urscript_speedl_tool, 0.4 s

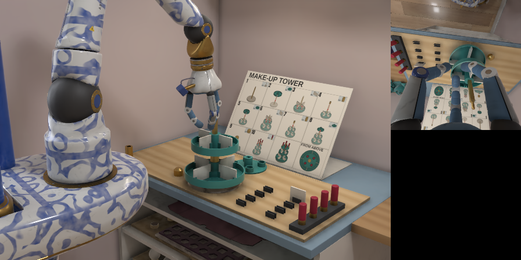R 31 397 1295, 9 100 3, -37 1 93, 24, tips 0 -20 147, 17 10 147, -17 10 146. Camera 626, 0 31 95, 100 0 0

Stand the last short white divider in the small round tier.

speedl(in_tool([-0.126, -0.128, 0.060, 0.02, 0.16, 0.68]), a=5)
rq_move(212)
set_thumb([0.000, 0.000, 0.000])
set_index([0.000, 0.000, 0.000])
set_middle([0.000, 0.000, 0.000])
